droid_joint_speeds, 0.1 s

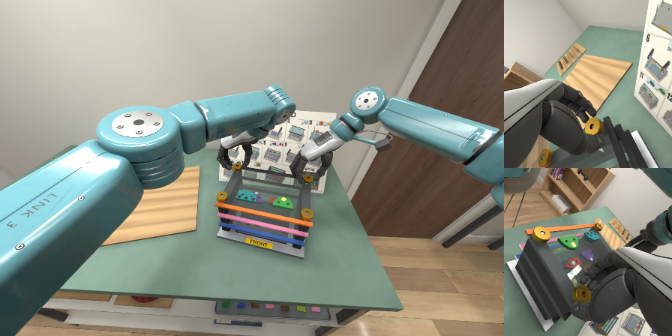R joints 100 33 -87 72 122 -76 -64, 551 -129 170, 0 0 -100, -16 99 0, 31, tips 16 24 125, 24 70 125, 6 70 125. L joints 106 -8 -101 42 77 -115 133, 592 84 170, 0 0 -100, -1 -100 0, 30, tips 15 -24 125, 24 -69 126, 6 -69 125. Torso joints 262. Base. Head 4 39. Camera 171 6 507, 77 6 -63, 7 -100 0

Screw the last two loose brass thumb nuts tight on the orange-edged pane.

[0.00, 0.00, 0.00, 0.00, 0.00, 0.00, 0.00, 0.68, 0.000, 0.000, 0.000, 0.000, 0.000, 0.000, 0.000, 0.000, 0.000, 0.00, 0.00, 0.00, 0.00, 0.00, 0.00, 0.00, 0.69, 0.000, 0.000, 0.000, 0.000, 0.000, 0.000, 0.000, 0.000, 0.000, 0.000, 0.000, 0.000, 0.00, 0.00, 0.00]
